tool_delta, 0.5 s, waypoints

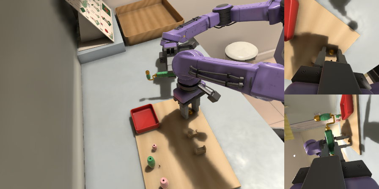R 21 495 575, -7 2 -100, 1 100 2, 19. L 67 580 457, 1 100 0, 84 0 54, 37. Base. Camera 604, -13 71 69, 98 18 0

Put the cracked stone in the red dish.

R500500500500500500481 L521522417500500556500 B500500500
